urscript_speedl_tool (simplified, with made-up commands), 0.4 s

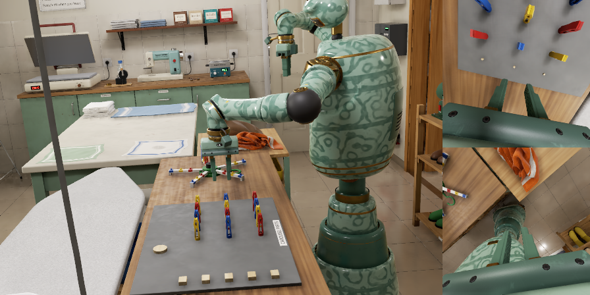R 250 270 2053, 0 100 0, 44 0 90, 21. L -32 496 1463, 0 100 0, -100 0 -4, 33. Base. Camera 598, -2 27 96, 100 7 0

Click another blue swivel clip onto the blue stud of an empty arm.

right: speedl(in_tool([0.000, 0.000, 0.000, 0.00, 0.00, 0.00]), a=5)
right: rq_move(206)
left: speedl(in_tool([0.142, -0.019, 0.018, 0.01, 0.00, 0.05]), a=5)
left: rq_move(178)
set_base([0.000, 0.000, 0.000])
